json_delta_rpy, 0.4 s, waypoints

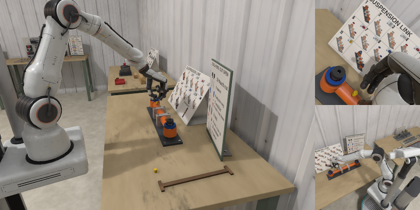R 643 286 132, 0 -1 -100, 100 -1 0, 23, tips 21 44 177, 34 89 178, 9 89 178, -14 58 92, -30 56 85. Base. Camera 201 -772 549, 36 85 -38, 92 -40 -3

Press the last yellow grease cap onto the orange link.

{"arm": {"position": {"x": -39.7, "y": -91.7, "z": 5.6}, "rotation": {"roll": -0.2, "pitch": 0.3, "yaw": -1.1}, "thumb": {"thumb_x": 0.0, "thumb_y": -0.4, "thumb_z": 0.2}, "index": {"index_x": 0.7, "index_y": -0.1, "index_z": 0.2}, "middle": {"middle_x": -0.1, "middle_y": 0.2, "middle_z": 0.3}, "ring": {"ring_x": 0.0, "ring_y": -0.5, "ring_z": 1.1}, "little": {"little_x": 0.5, "little_y": 0.1, "little_z": 0.0}}, "base": {"forward": -0.2, "left": 0.0, "turn_left": 0.0}}
